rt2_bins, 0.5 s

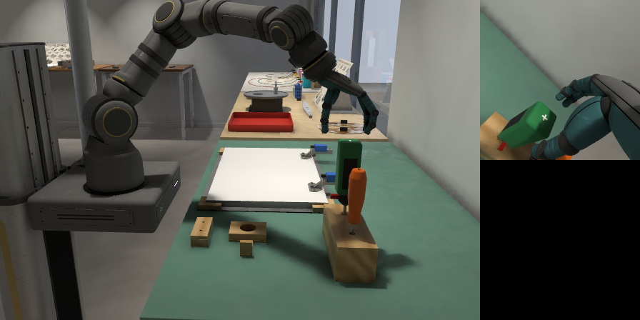R 569 -110 253, 3 -1 -100, 100 -5 3, 66, tips 13 0 105, 20 79 105, 5 79 105. Base. Camera 416 -900 435, -6 95 -30, 100 6 -1

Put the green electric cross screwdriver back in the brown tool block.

0 59 128 141 127 81 135 47 128 128 128 128 128 128 128 128 128 128 128 128
